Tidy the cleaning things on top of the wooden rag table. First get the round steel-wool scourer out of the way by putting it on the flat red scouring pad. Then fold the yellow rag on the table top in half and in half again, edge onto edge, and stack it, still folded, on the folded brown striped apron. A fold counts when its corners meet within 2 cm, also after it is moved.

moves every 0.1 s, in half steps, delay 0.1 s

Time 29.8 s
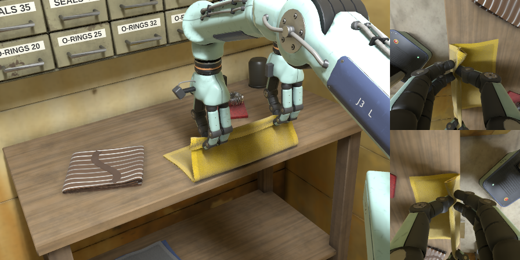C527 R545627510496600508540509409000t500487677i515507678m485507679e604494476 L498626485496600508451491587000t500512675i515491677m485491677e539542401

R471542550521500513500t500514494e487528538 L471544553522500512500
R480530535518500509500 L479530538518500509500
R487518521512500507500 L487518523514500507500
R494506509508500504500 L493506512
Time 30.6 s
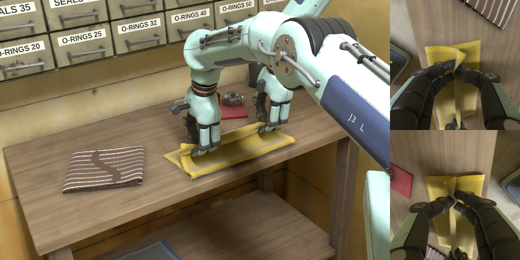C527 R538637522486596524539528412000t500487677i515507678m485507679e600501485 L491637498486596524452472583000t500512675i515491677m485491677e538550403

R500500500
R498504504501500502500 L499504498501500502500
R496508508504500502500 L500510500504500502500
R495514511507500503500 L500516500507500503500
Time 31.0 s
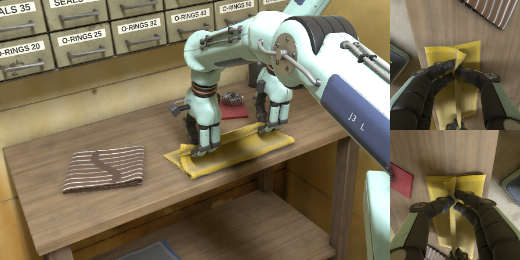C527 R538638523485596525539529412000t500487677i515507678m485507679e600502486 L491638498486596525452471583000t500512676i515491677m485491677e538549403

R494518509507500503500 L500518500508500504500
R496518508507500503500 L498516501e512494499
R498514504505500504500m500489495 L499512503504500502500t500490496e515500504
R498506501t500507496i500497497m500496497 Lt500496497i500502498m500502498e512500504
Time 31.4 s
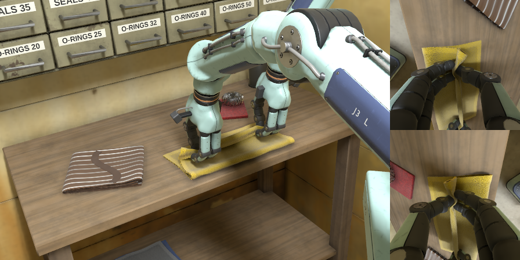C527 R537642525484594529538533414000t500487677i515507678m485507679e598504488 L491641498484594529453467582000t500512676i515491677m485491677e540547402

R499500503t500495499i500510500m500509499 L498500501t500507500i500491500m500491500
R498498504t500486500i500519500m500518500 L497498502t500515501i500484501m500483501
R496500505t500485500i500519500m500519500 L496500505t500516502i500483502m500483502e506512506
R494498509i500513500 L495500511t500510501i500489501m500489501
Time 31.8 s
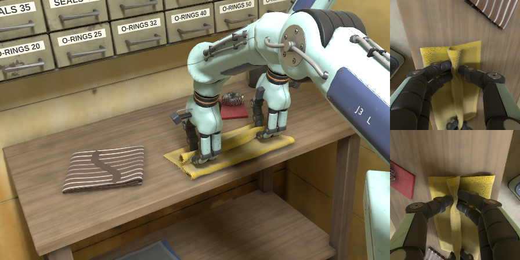C527 R536642526483594529538534414023t500476677i515522678m485521678e598504489 L490642499483594529453466581024t500525676i515478678m485477678e541548404

R491498516t500496500i500505500m500506500 L492498517501500502500m500496500
R484498527m500501500 L483496526504500502500i500499500m500499500
R477498537 L480498535508500504500
R470498549 L474496544514500507500
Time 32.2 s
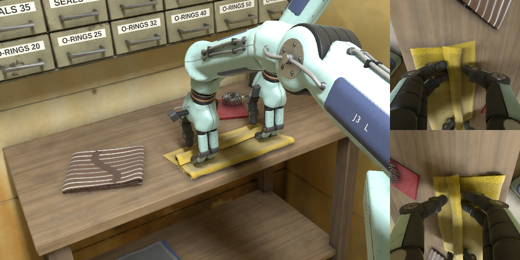C527 R533642531483594529538534414033t500472676i515527678m485527678e597507491 L488641504482593532454463581032t500528677i515473678m485473678e540556405

R468496557 L469494552519500511500
R466494561 L467492555524500515500
R465492559500502500500t500498500i500502500m500502500 L471490553527500516500t500502500i500498500m500498500
R476484540500508500500t500495500i500506500m500506500 L482482534519500511500t500505500i500495500m500495500
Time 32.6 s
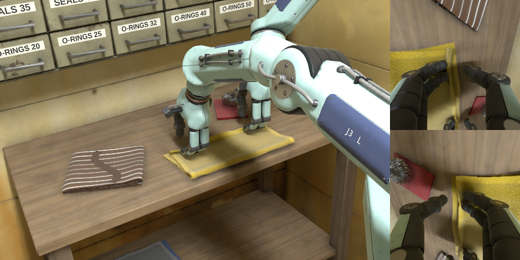C527 R526641544483594529537533413033t500471676i515527678m485527678e594512496 L481640516473585546458447573033t500529677i515473678m485473678e538562406

R488476518498514501500t500494500i500507500m500507500 L491472511t500501500i500498500m500498500e512484499
R491464508497524502500m500505500 L496454493t500503500i500496500m500496500e514464496
R487460506494532502500 L497448481t500506500i500494500m500494500e509444492
R476468489494534502500t500499500 L493454457494500494500t500509500i500491500m500491500e503434483
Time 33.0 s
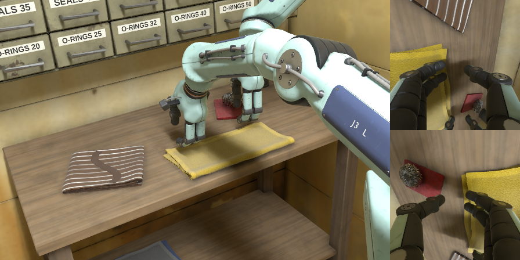C527 R523634547487595528522531407045t500466677i515533678m485533678e593512496 L479631516471582549459443571043t500533677i515468678m485468678e540555405

R466482470494534502500 L489462433486500490500t500511500i500489500m500489500e494432477
R458492458493536500500 L489466418481500489500t500511500i500489500m500489500
R457496457493536500500 L487470412479500487500t500511500i500489500m500489500
R457498454493534500500 L488472410479500487500t500511500i500489500m500489500
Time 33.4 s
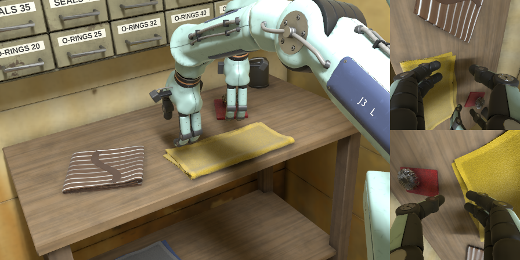C527 R516632540493596526500526404046t500465677i515534678m485533678e588512495 L478624502477588541456453576065t500545677i515457678m485457678e540543401

R457496454494534502500 L488472410478500488500t500511500i500488500m500488500
R456496452494536502500 L491472410478500488500t500512500i500488500m500488500
R457496454493536500500e464514500 L492474409479500487500t500512500i500488500m500488500
R456498455493534500500 L497474408483500489500t500510500i500490500m500490500
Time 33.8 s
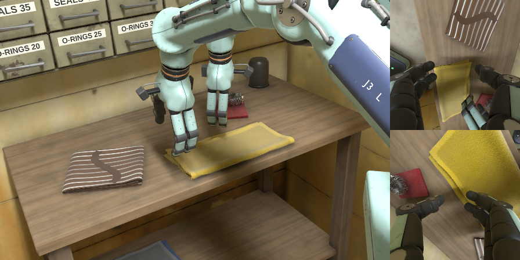C527 R507631530499597523474522406046t500465677i515534678m485533678e579513493 L476619482485595528453468582094t500559677i515443679m485443678e537531394

R456498452492534503500 L502474410484500491500
R457496454492534503500 L507474409486500493500
R457496454493534500500 L506476407486500493500
R456498455493536500500 L507476409486500493500
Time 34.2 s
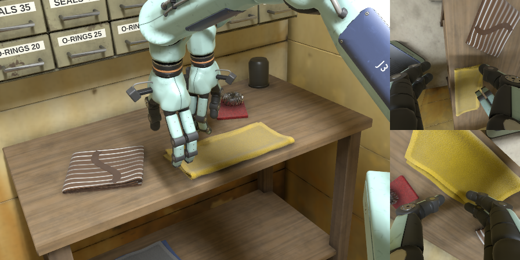C527 R498630520503599517450516415046t500465677i515534678m485533678e572516493 L476613463490598519451479585109t500566677i515435679m485435678e538519386

R456498455494536502500 L506476407484500494500
R458496456492534503500 L507476409484500494500
R457496454492534503500 L507476409486500493500
R457498454494534502500 L507476409486500493500
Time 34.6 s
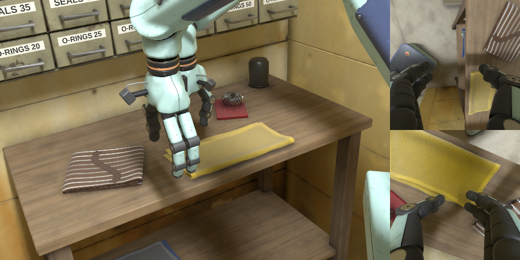C527 R487630509506599510426511433046t500465677i515534678m485533678e561520490 L478607440496600509450490586109t500567677i515435679m485435678e540507375

R458498456494534502500 L504478413486500493500
R467498464494526502500 L505482432488500493500
R478500474494518502500e487514502 L502488453491500497500
R488500489498510501500 L501494476493500497500
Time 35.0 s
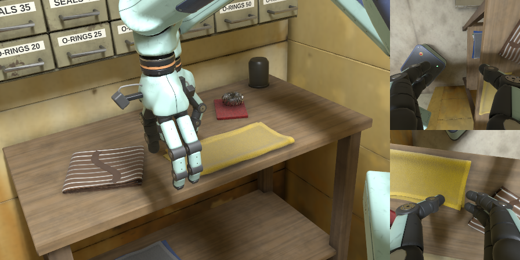C527 R480629501506600504414508449046t500465677i515534678m485533678e555522489 L479603425499600502450498587109t500567677i515435679m485435678e541501369

hold
hold
hold
R501510502
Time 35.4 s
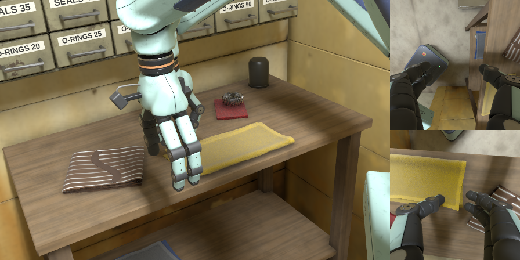C527 R479629501506600504414508450046t500465677i515534678m485533678e555523489 L479603424500600500450500587109t500567677i515435679m485435678e541501369

R501524502
R501544502500502500500
R501556504
R502558503
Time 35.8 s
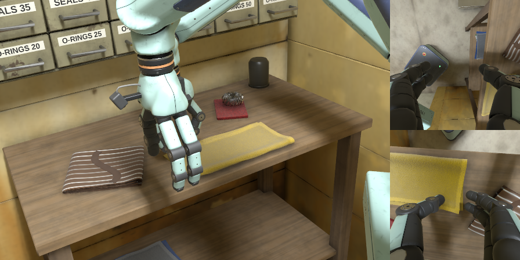C527 R480636501507600504413508451046t500465677i515534678m485533678e554525490 L479603424500600500450500587109t500567677i515435679m485435678e541501369

R501548502
R501532502
R501516502t500502500i500499500m500498500
R504506502500500500500t500501500i500501500m500499500
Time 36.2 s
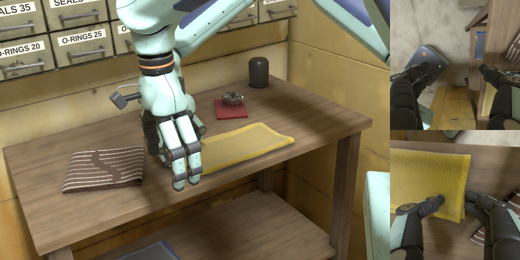C527 R480646502507600504413508451045t500466677i515534678m485533678e551531492 L479603424500600500450500587109t500567677i515435679m485435678e541501369

R507502503t500503500i500498500m500497500
R507502503t500506499i500495499m500495499
R508502504t500508498i500493499m500494499
R508500504501500497500t500507498i500493499m500494499
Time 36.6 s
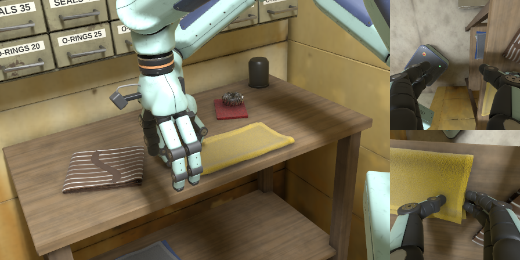C527 R481646502507600504413508451038t500470676i515531677m485530678e552530492 L479603424500600500450500587109t500567677i515435679m485435678e541501369

R508500504t500506499i500495499m500495499
R505500504502500499500t500504499i500496499m500495499
R505500504502500499500t500504500i500496500
R507500503502500496500t500503500m500497500
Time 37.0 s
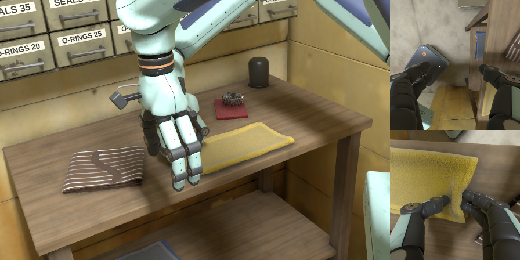C527 R483646503508600505413509451025t500477674i515525676m485524677e552530492 L479603424500600500450500587109t500567677i515435679m485435678e540501369

R507500503502500496500i500497500m500497500
R504500502t500503500i500497500m500496500
Ri500497500
Rt500503500i500497500m500497500
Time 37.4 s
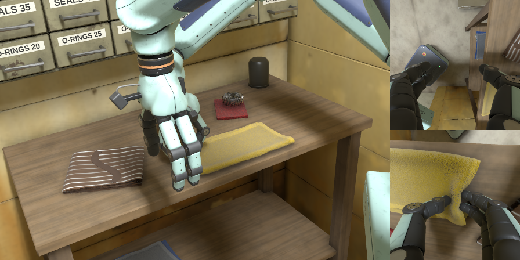C527 R484646504510599506414512451018t500480674i515522677m485520677e552530492 L479603424500600500450500587109t500567677i515435679m485435678e541501369

Rt500503500i500497500m500497500
Ri500497500m500497500
Rt500503500i500497500m500497500
Rt500503499i500496499m500497499
Rt500504499m500497499
Rm500497499
Ri500498500
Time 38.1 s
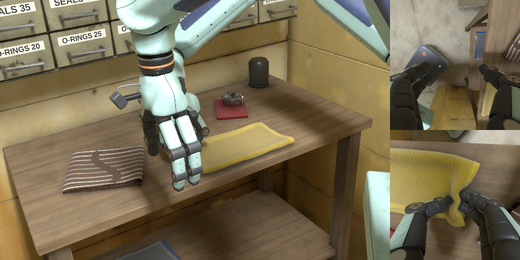C527 R484646504510599506413512451010t500484675i515516676m485516676e552530492 L479603424500600500450500587109t500567677i515435679m485435678e541501369

Ri500498500m500497500
R499500498498500501500t500505498i500496499m500496499
R496490493498500504500t500510497i500493498m500492498
R492476488497500507500t500511496i500492498
R492456481495498511500t500511496i500492498m500492498
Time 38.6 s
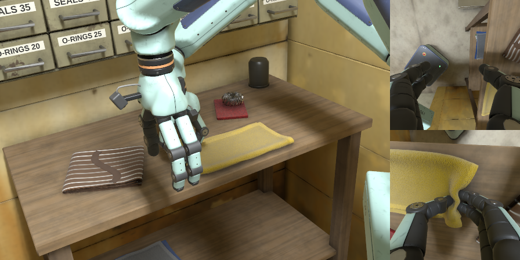C527 R483645503508600505413510451006t500486674i515514676m485513676e553529492 L479603425500600500450500587109t500567677i515435679m485435678e541501369

R496440479493496512500t500511496e538468503
R514432496494498509500i500492498m500492498
R537432512494498506500m500491497
R554436527t500511495i500492497
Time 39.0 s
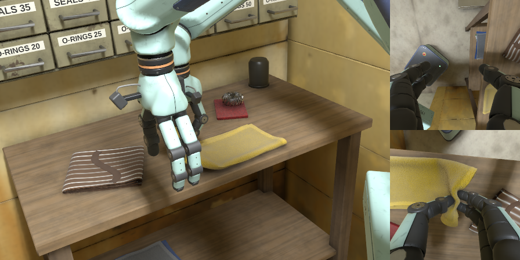C527 R484632501501600501414501449004t500487675i515513677m485513677e560522492 L479603424500600500450500587109t500567677i515435679m485435678e540501369

R560440532t500512495i500492497
R548456528m500491497
R531472518
R516488509
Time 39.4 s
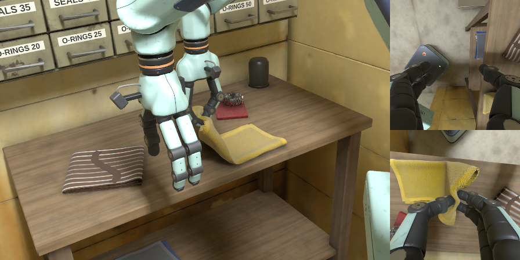C527 R495621507500600500414500449003t500487675i515513677m485513677e573513491 L480603424500600500450500587109t500567677i515435679m485435678e540501369

Ri500491497m500490496
hold
hold
hold
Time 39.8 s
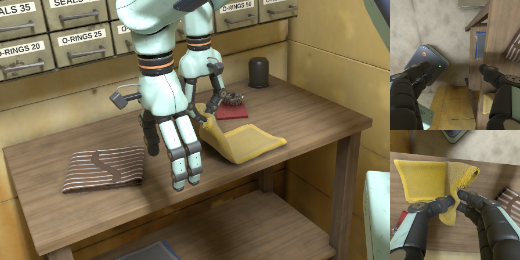C527 R496620507500600500414500449003t500487675i515512677m485513677e575512490 L479603424500600500450500587109t500567677i515435679m485435678e540501369

hold
R509506506502500499500
R522514514502498496500
R539524527504496492500
R550532536508496490500
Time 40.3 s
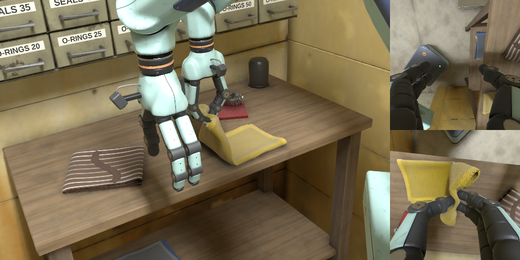C527 R500622510502600501415502448003t500487675i515512677m485513677e575512490 L479603424500600500450500587109t500567677i515435679m485435678e540501369

R561538541508498487500
R565542543511498483500
R561540541513498479500
R553534532513500479500
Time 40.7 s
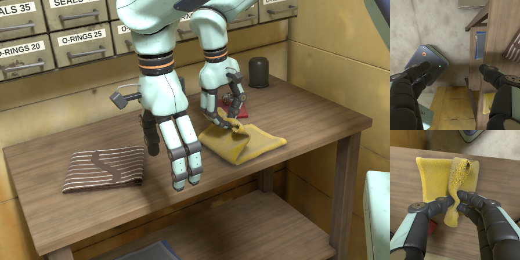C527 R515631520515598509417517447003t500487675i515512677m485512677e575514492 L479603425500600500450500587109t500567677i515435679m485435678e540501369

R537524523511500483500
R523514513508500490500
R509506506504500495500
hold
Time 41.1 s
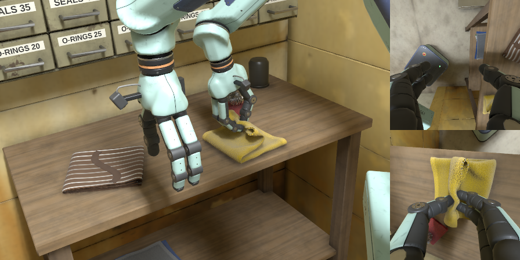C527 R521635524523596514419527448003t500486675i515512676m485512677e573515493 L479603424500600500450500587109t500567677i515435679m485435678e540501369

R500500500502500499500
hold
hold
R505506504502500496500
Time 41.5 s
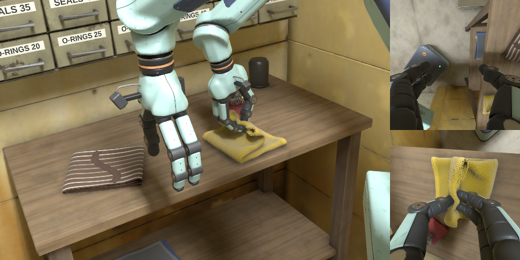C527 R521635524523596515419528448003t500486675i515512676m485512677e573515493 L479603424500600500450500587109t500567677i515435679m485435678e540501369

R512512507504500492500
R512516507504500492500e491514508
R511518505504500492500m500491497
R508512504t500506497i500498499m500497499
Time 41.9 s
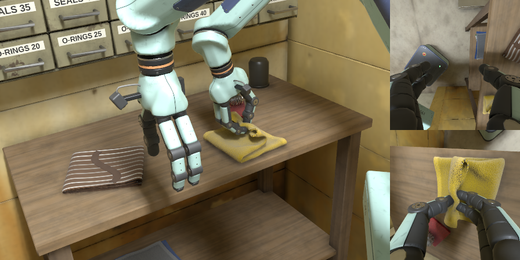C527 R523638525528594517420533449003t500486675i515512676m485512677e571517493 L479603424500600500450500587109t500567677i515435679m485435678e540501369

R504504502t500494500i500508501m500508501
R504498502t500486501i500515502m500515502
R507498503t500485501i500515501m500515501
R510498508
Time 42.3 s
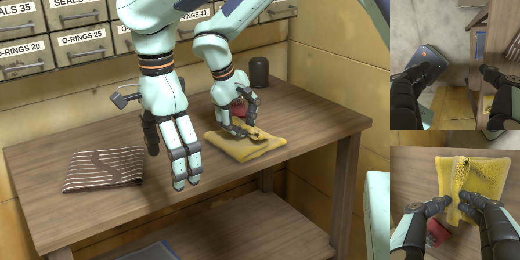C527 R524639526529594518421534449022t500477676i515521678m485522678e570518494 L479603424500600500450500587109t500567677i515435679m485435678e540501369

R516496509t500496500i500504500m500504500
R523496513m500501500
R532498519t500501500
R541498526
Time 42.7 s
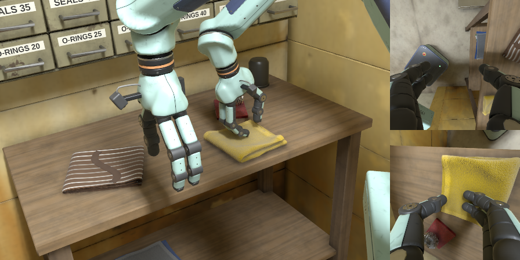C527 R528638528529594518421534449035t500470676i515528678m485528678e573517494 L479603424500600500450500587109t500567677i515435679m485435678e540501369

R545496528
R547496531
R546494529t500498500i500502500m500502500
R533482521498500504500t500494500i500505500m500505500
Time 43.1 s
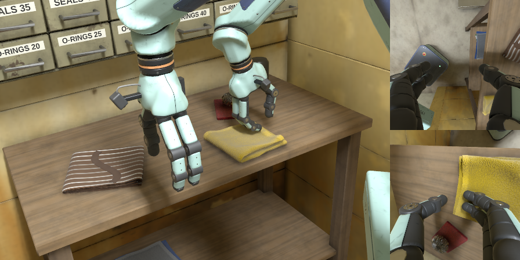C527 R538638535529594518421534449034t500471676i515528678m485528678e578515494 L479603424500600500450500587109t500567677i515435679m485435678e540501369

R518470509494500509500t500492500i500507500m500507500
R508458502489500517500i500506500m500506500
R503454498486500522500
R497460492483500526500
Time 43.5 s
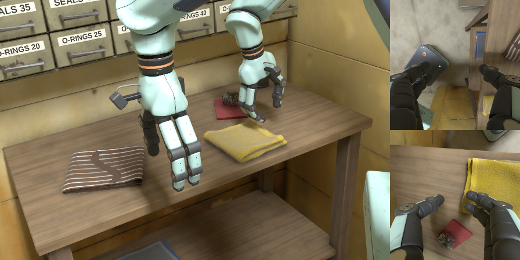C527 R541631537520597513418524448049t500464677i515535678m485535678e586510492 L479603424500600500450500587109t500567677i515435679m485435678e540501369

R488472486483500528500
R486482486485500524500
R491488489489500517500
R494494494494500509500
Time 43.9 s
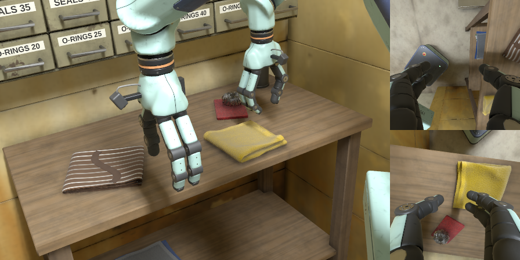C527 R539625534501600501416502446050t500463677i515535678m485535678e597505489 L479603424500600500450500587109t500567677i515435679m485435678e540501369

hold
hold
hold
R487502492t500503500i500497500m500496500
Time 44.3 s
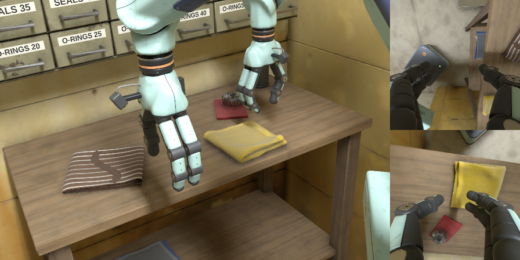C527 R538625533500600500416500446050t500463677i515535678m485535678e597505489 L479603424500600500450500587109t500567677i515435679m485435678e540501369

R472504480502500496500t500505500i500495500m500495500
R448510465503500493500m500495500
R430512453504500492500t500505500i500495500m500496500e455516511
R420516448506500491500t500504499m500497499e445522511
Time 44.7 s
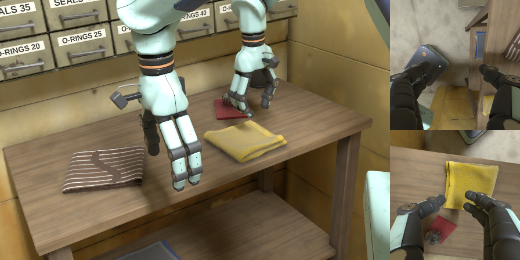C527 R530626528503600501416503446041t500468676i515531678m485531678e593506490 L479603424500600500450500587109t500567677i515435679m485435678e541501369

R417518447506500491500t500501500i500499500m500499500
R422524451506500494500t500502500i500498500m500498500
R433528458504498495500t500506499i500495499m500495499
R455526472t500500501i500499500m500499500
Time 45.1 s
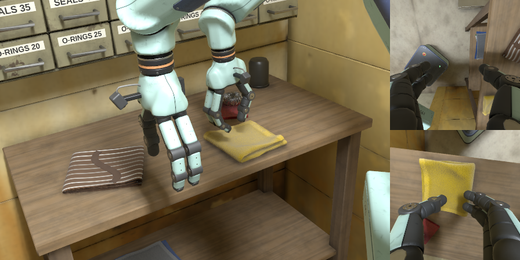C527 R512632516510599506417511446033t500472676i515527678m485527678e576513492 L479603424500600500450500587109t500567677i515435679m485435678e541501369

R472518483i500501500m500501500
R488508493t500497501
R496502498
hold
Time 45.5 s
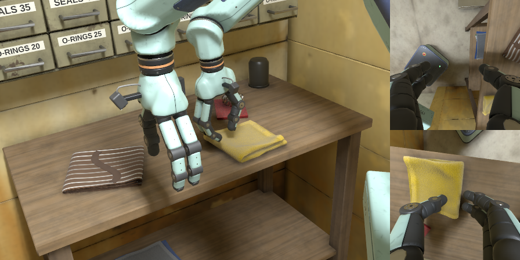C527 R508634514510599506417511446035t500470677i515528678m485528678e573515493 L479603424500600500450500587109t500567677i515435679m485435678e541501369

hold
R501512502
R503526501
R503540501
R503544501
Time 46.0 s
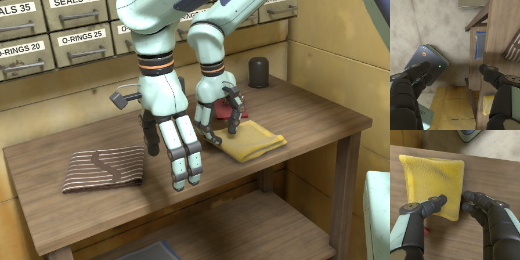C527 R508638514510599506417511446035t500470677i515528678m485528678e572516493 L479603424500600500450500587109t500567677i515435679m485435678e540501369

R502536499
R500522500t500503499i500499500m500499500
R504510502502500499500t500501499i500501500m500501500
R505502504t500504499i500498500m500498500
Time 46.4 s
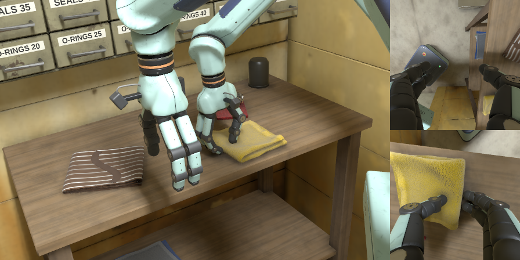C527 R509645514510599506417512446034t500472676i515528678m485528678e570520495 L479603424500600500450500587109t500567677i515435679m485435678e540501369

R506500506503500498500t500506498i500496499m500496499
R508502504502500496500t500507499i500494499m500495499
R507502503502500496500m500495499
R505500504504500495500t500504499i500496499
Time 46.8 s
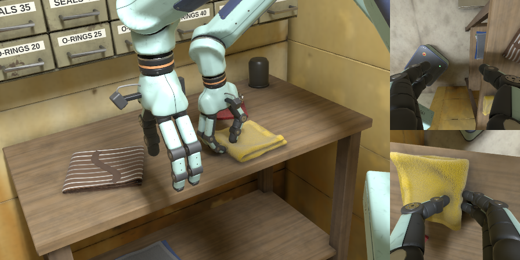C527 R510645516512599508417515446023t500478675i515523677m485524677e569520495 L479603424500600500450500587109t500567677i515435679m485435678e540501369

R505500504504500492500t500504499i500496499m500496499
R504502502503500493500m500497500
Rt500502500
R503500501t500502500i500498500m500498500
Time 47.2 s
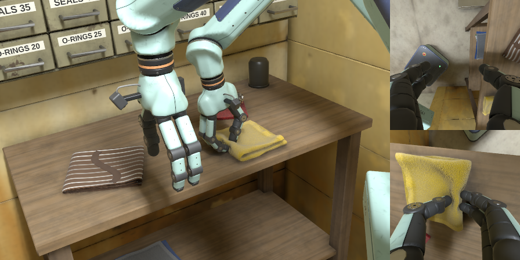C527 R511645516516598510418519446016t500482674i515520676m485521677e567520494 L479603424500600500450500587109t500567677i515435679m485435678e540501369

Ri500498500m500498500
Rt500502500m500498500
Ri500498500m500497500
Rt500502500i500498500
Rt500502500i500498500
Ri500498500m500498499
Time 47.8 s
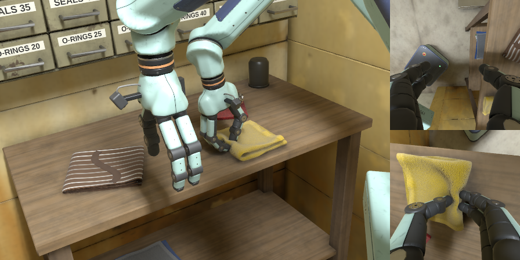C527 R511645516516598510418519446012t500484674i515518676m485518677e567520494 L479603424500600500450500587109t500567677i515435679m485435678e540501369

R497500499t500505499i500496500m500496499
R492490498500504500500t500510496i500492498m500492497
R481478496500508500500t500511496i500492498m500492498
R461462492501512502500i500492498m500492498
R445450489501518502500t500509497
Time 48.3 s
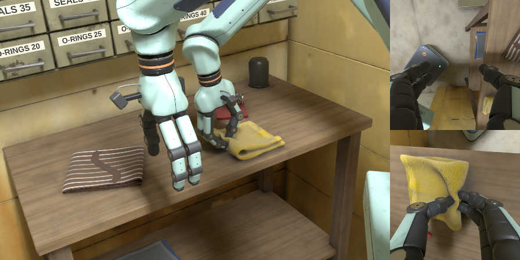C527 R507640515516598509415519451005t500487674i515515676m485515676e566519493 L479603424500600500450500587109t500567677i515435679m485435678e541501369

R431452486499520503500i500492498m500493498e473508492
R421462483496520505500t500510496i500492497m500492497
R416472482496518508500t500510496
R412476479495516511500i500492497
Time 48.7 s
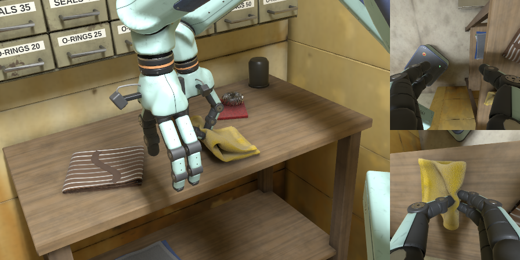C527 R490631512514599505408515464004t500488674i515514677m485514676e558522491 L479603425500600500450500587109t500567677i515435679m485435678e541501369

R410482476496512512500t500510496
R410486476497510514500
R411490478498510516500
R411494478501510516500i500491497m500491497
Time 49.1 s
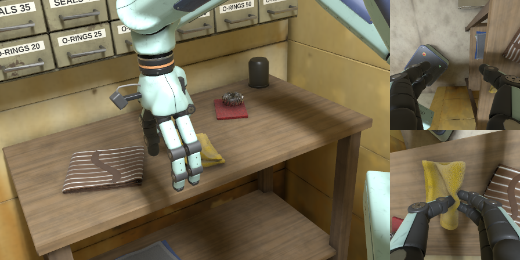C527 R473628507506600502405507471003t500488674i515514677m485514676e551526489 L479603424500600500450500587109t500567677i515435679m485435678e541501369

R408498477501508516500
R408502477504508517500t500510496
R410504481506508516500e457534483
R414504483506508513500
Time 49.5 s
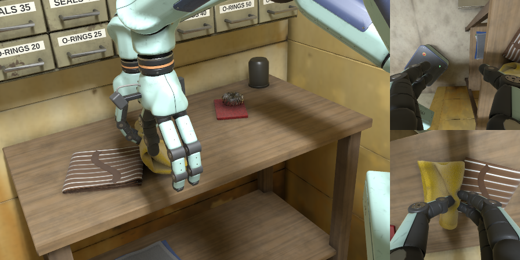C527 R450628502495600504403496477003t500489674i515514677m485514677e538535484 L479603424500600500450500587109t500567677i515435679m485435678e541501369

R423508486505508511500
R432514488504506509500t500510496
R440516489504504509500
R444518492504504507500m500490497
